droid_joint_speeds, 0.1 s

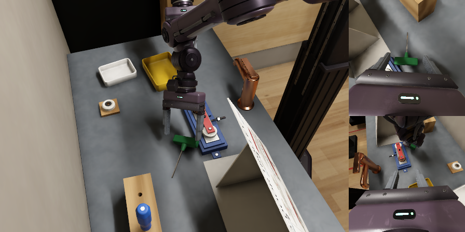R joints 27 50 -48 115 -53 -6 -136, 405 -26 167, 12 74 -66, 99 -16 0, 45. L joints 85 5 -134 80 -80 -18 40, 479 211 61, 21 60 -77, 76 -60 -25, 90. Torso joints 881. Base. Camera 612 704 774, -14 -61 -78, -97 24 -2

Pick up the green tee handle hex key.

[0.00, 0.00, 0.00, 0.00, 0.00, 0.00, 0.00, 0.60, -0.19, -0.04, -0.03, -0.22, 0.05, 0.01, 0.03, 0.21, 0.000, 0.000, 0.000, 0.00]
